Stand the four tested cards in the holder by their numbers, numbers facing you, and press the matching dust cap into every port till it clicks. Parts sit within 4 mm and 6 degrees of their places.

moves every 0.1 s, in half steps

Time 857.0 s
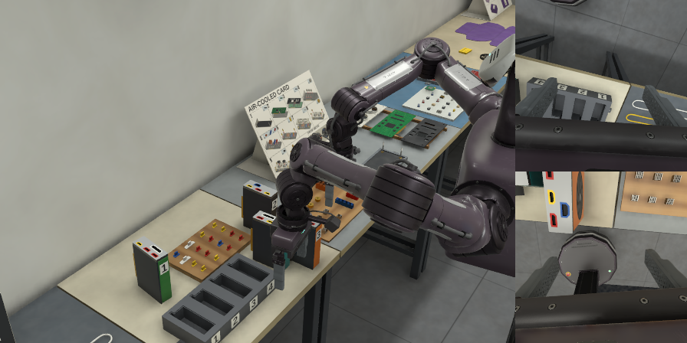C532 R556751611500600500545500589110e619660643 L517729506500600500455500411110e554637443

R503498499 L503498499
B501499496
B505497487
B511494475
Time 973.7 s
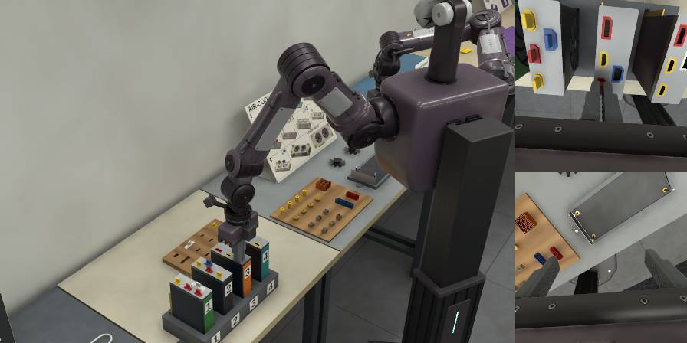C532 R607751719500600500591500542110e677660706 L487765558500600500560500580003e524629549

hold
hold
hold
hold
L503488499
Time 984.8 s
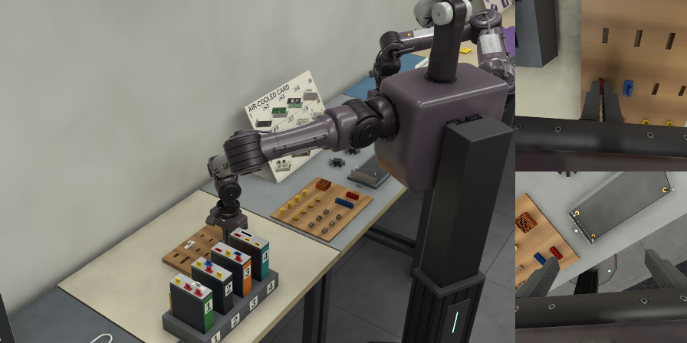C532 R608751719500600500591500542110e677660706 L478803616500600500421500561003e493686560

L503496499
L501486498
L502474497500502500500
L501456487500514500500
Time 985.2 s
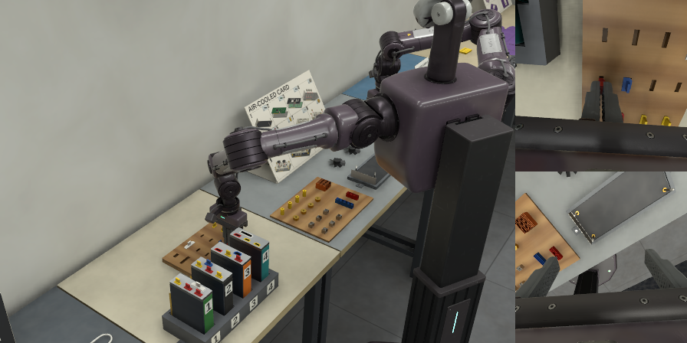C532 R607751719500600500591500542110e677660706 L478799616500600500422500562003e493684560

L499442474500528500500
L499430462500544500500
L500426453500554500500
L499426448500558500500
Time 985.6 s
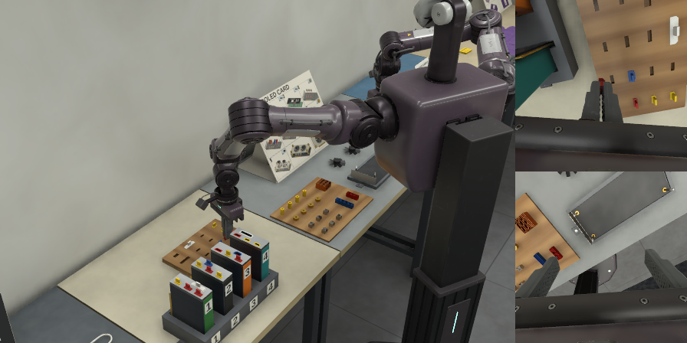C532 R608751719500600500591500542110e677660705 L477784607500600500448500585003e496664558

L497428447501560498500
L497430442501560498500
L497434440500560500500
L496438437500560500500
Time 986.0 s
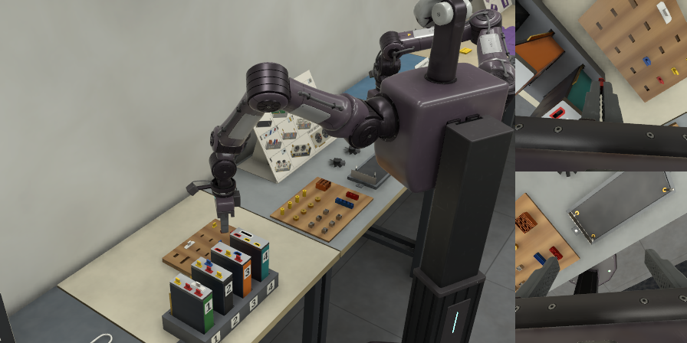C532 R608751719500600500591500542110e677660706 L476769594500600500492500600003e506642557

L496442432500560500500
L496450425500560500500
L497458424500560500500
L496474425500558500500
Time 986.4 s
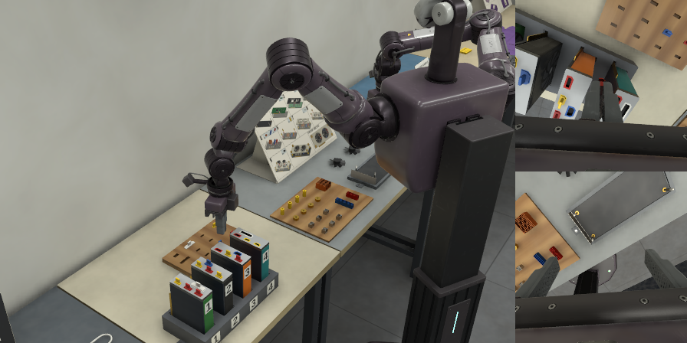C532 R608751719500600500591500542110e677660706 L475759578500600500537500593003e517629558

L495490431500552500500
L497508447500540500500
L498518464500526500500
L501518482500514500500
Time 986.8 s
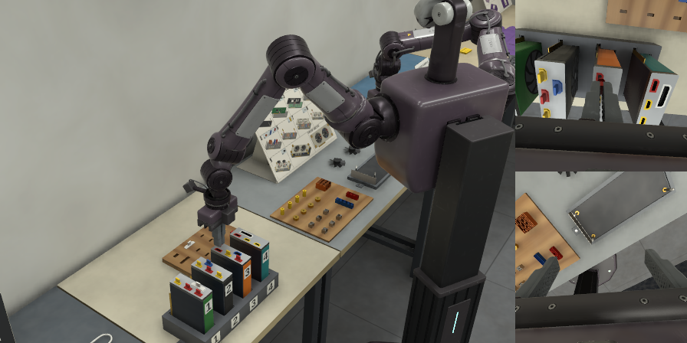C532 R607751719500600500591500542110e677660706 L474761568500600500560500580003e518628559

L501512494
hold
hold
hold
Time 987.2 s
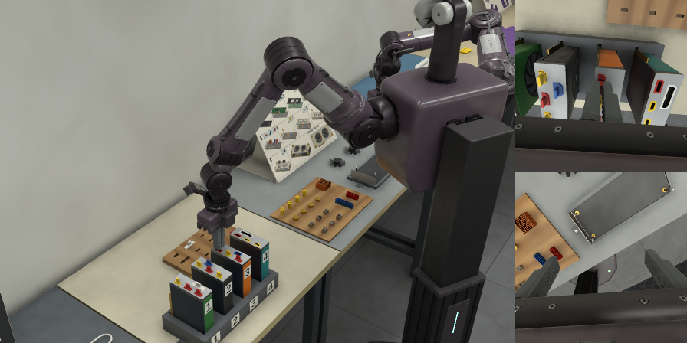C532 R608751719500600500591500542110e677660706 L474762568500600500561500580003e517629559

hold
L503502499
L503506499
L503510499
L503512499
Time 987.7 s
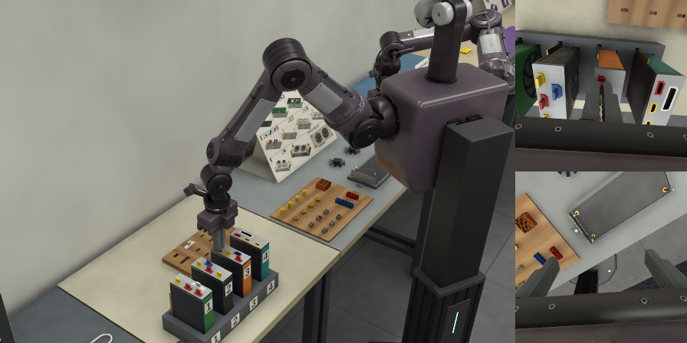C532 R608751719500600500591500542110e677660706 L474764568500600500561500580003e516630558

L503516499
L503518499
L503516499
hold
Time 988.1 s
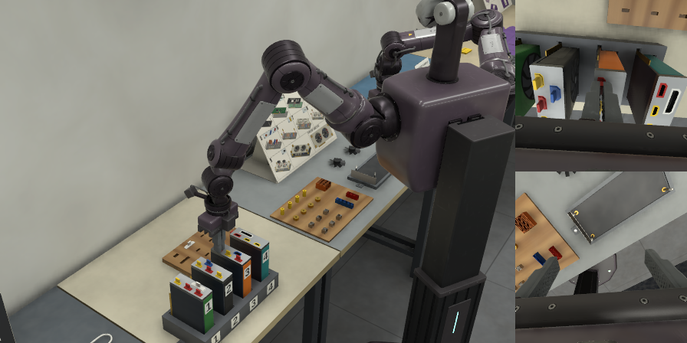C532 R608751719500600500591500542110e677660706 L474765568499600500560500580003e514631558

hold
L503508499
L503500499501500498510
L503498499500500500507
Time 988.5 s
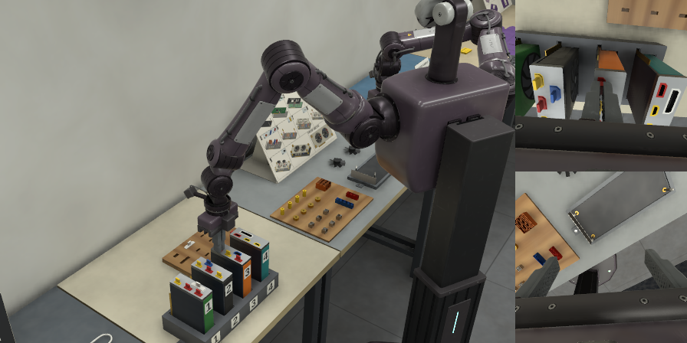C532 R608751719500600500591500542110e677660706 L474765568500600500560500580003e515631558

L503498499500500500500
hold
L503496499
L504486498
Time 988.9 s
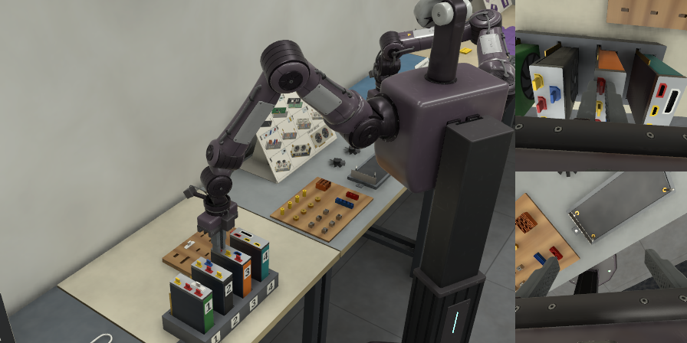C532 R608751719500600500591500542110e677660706 L474765568500600500560500580010e515631558

L503476502500498500500
L502468524500486500500
L501466549500470500500
L499482572500456500500
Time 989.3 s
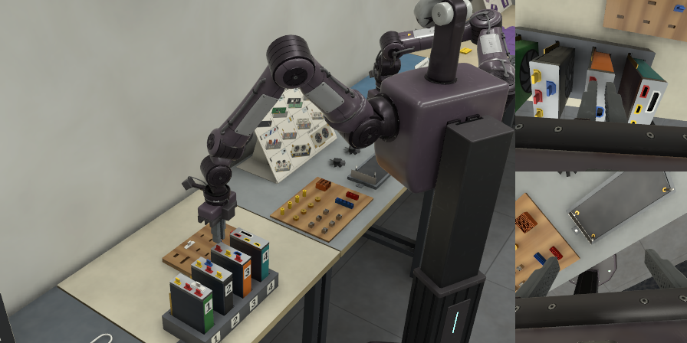C532 R608751719500600500591500542110e677660706 L473759574500600500551500586010e518628559

L499506583500446500500
L499528583500440500500
L497540578500440500500
L498550573500440500500
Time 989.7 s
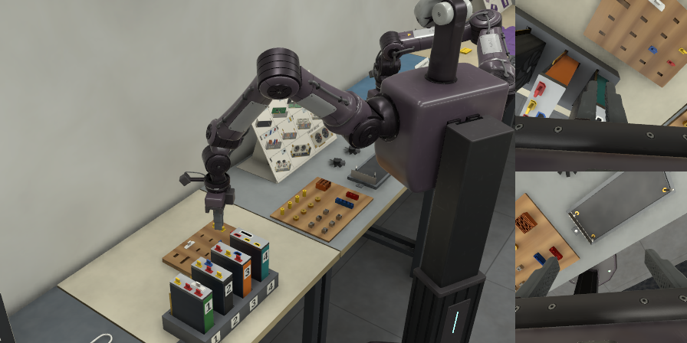C532 R607751720500600500591500542110e677660706 L472764592500600500510500600010e510637558

L500556570500440500500
L502558567499440502500
L502562562499440502500
L502566559500438500500
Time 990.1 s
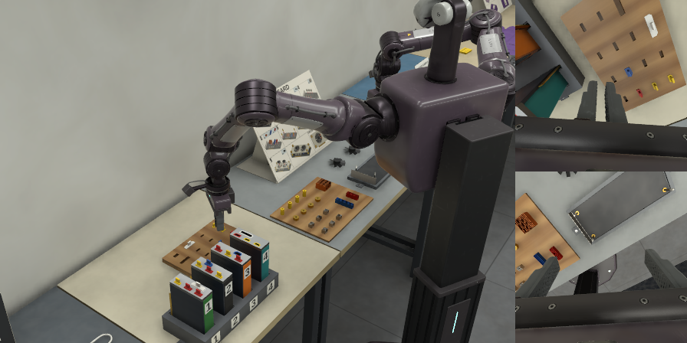C532 R608751719500600500591500542110e677660705 L472778607500600500465500594010e498656559

L499566556502440501500
L499564548501442503500
L501558540499448502500
L503548530500460500500
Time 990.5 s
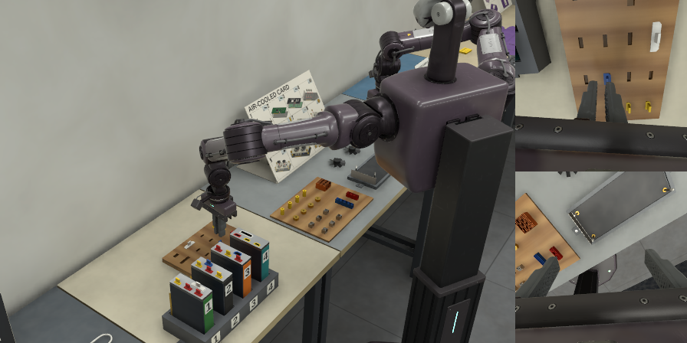C532 R607751719500600500591500542110e677660705 L471792618500600500428500569010e493682560

L502536520500474500500
L504524509
L502514504
L501504498501500503500
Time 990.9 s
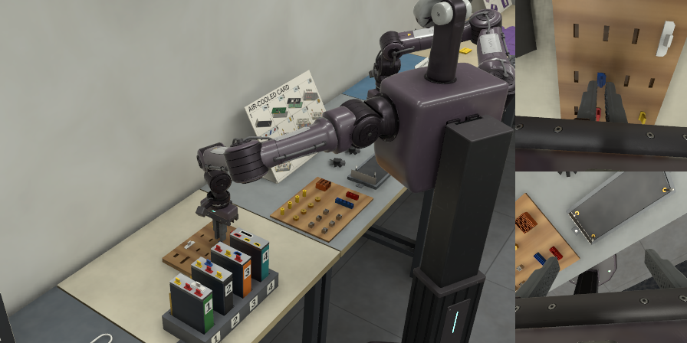C532 R608751719500600500591500542110e677660705 L471798622500600500420501560010e493692561

hold
L504498498500500500500
hold
hold
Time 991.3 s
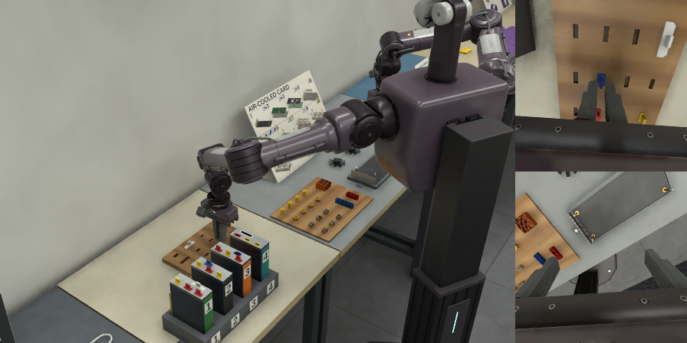C532 R608751719500600500591500542110e677660705 L471799621500600500420500560010e493692561

L503508499
L503520499
L504518498
L501508498500500500490
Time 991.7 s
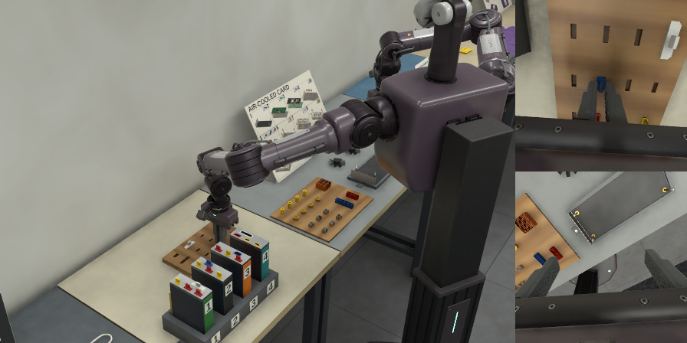C532 R608751719500600500591500542110e677660705 L471802622500600500420500560010e494695561

L501502498
hold
hold
hold
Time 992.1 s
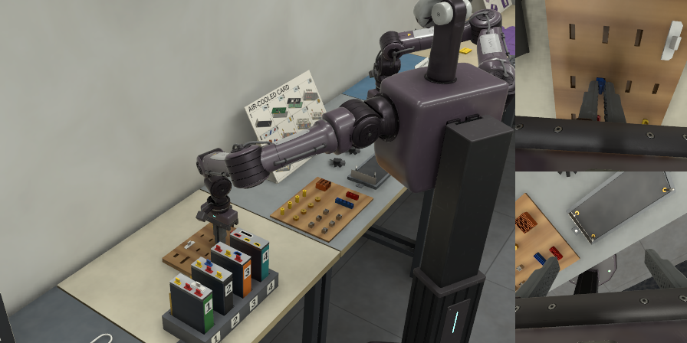C532 R608751719500600500591500542110e677660705 L471803622500600500420500560004e494696562

hold
L503496499
L504484498
L502468497502502501500
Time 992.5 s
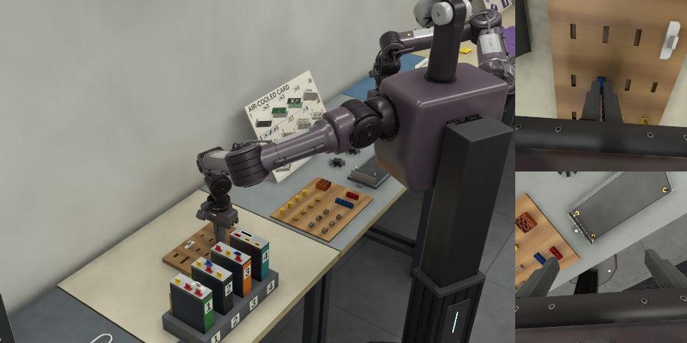C532 R607751719500600500591500542110e677660705 L471801622500600500420500560003e494695561

L506448487502514501500
L509430477500528500500
L512416465500544500500
L513410454500556500500
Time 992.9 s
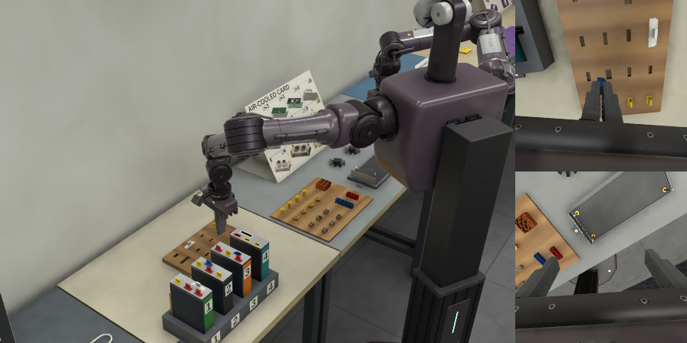C532 R607751719500600500591500542110e677660705 L472785616499600500439499579003e493674560

L519412446500560500500
L520416440501560498500
L521424431499560497500
L521432422498558499500
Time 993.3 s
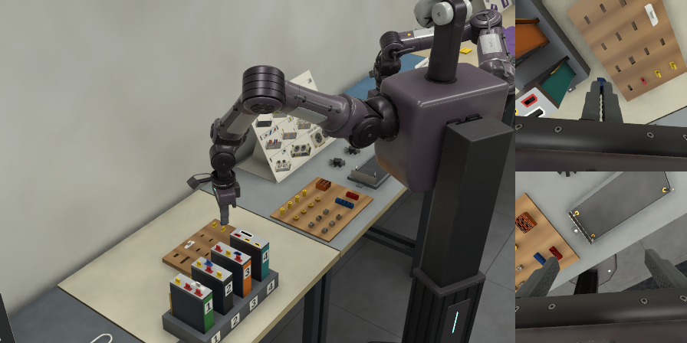C532 R608751719500600500591500542110e677660705 L476768602500600500480500598003e503645559

L524444414500558500500
L526454411500560500500
L528468407500562500500
L527478404500560500500
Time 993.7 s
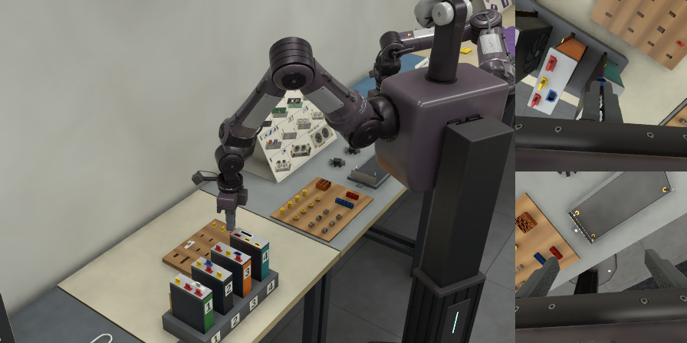C532 R608751719500600500591500542110e677660706 L482759582500600500526500597003e518629557

L526490411500556500500
L525502419500554500500
L518512436500542500500
L512516456500526500500
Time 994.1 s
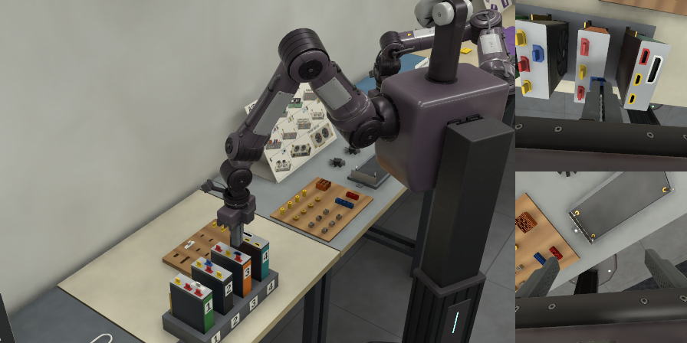C532 R608751719500600500591500542110e677660706 L486760566500600500557500582003e524624557

L508516475500512500500
L504512489
L504506498
hold
